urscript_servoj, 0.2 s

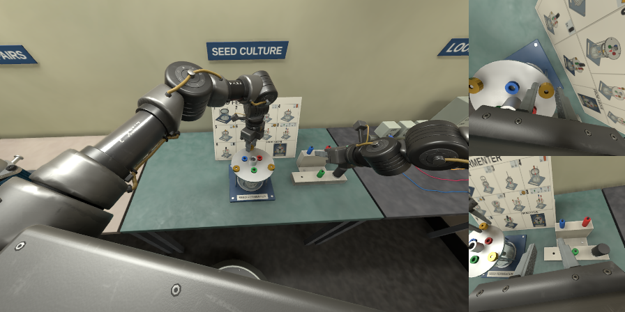R joints 107 50 -121 124 -34 -32 -54, 577 -239 246, 65 29 -70, 40 -92 0, 42. L joints 96 -6 -115 52 -73 20 32, 625 39 170, 1 0 -100, 89 -46 0, 34. Torso joints 795. Base. Camera 126 15 687, 63 13 -76, 20 -98 0
servoj([1.8642, 0.8758, -2.1195, 2.1559, -0.5884, -0.5553, -0.9431]) # right
rq_move(157) # right
servoj([1.6702, -0.1104, -2.0064, 0.8991, -1.2718, 0.3453, 0.5634]) # left
rq_move(175) # left
set_torso([0.795])
set_base([0.000, 0.000, 0.0000])

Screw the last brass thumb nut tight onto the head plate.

servoj([1.6690, -0.1053, -1.9990, 0.9039, -1.2711, 0.3394, 1.0694]) # left
set_base([0.000, 0.000, -0.0004])
